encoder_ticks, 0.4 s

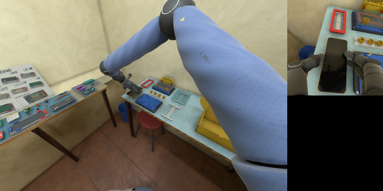R joints 116 -16 -127 84 -73 2 -59, 839 179 49, 49 -32 -81, -45 -89 8, 65, tips 0 -45 176, 15 38 177, -15 47 178. Torso joints 556. Base. Camera 141 10 581, 76 9 -64, 12 -99 0
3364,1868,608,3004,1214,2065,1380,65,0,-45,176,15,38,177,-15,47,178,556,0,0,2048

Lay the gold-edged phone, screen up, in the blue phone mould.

3370,1870,612,3006,1211,2070,1377,50,0,-38,175,15,38,177,-15,37,177,556,0,0,2048
